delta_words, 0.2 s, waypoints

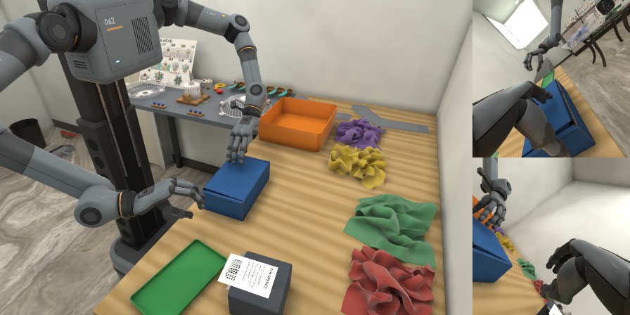R -126 486 522, 76 65 3, 62 -74 25, 32, tips 17 21 123, 26 69 124, 6 69 124, -15 70 121. L -15 544 834, -8 97 -25, 38 26 89, 96, tips 17 13 122, 29 -104 124, 6 -107 125, -18 -107 121. Base. Camera 639, -2 55 83, 100 4 0

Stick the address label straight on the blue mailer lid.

R right 2 up 2 near 25 tipaway 3 cw 9 close 14t501514497i499493499m500496499r500500500 L right 1 down 7 tipaway 1t500500500i500498499m500499500r500500500 B500500500
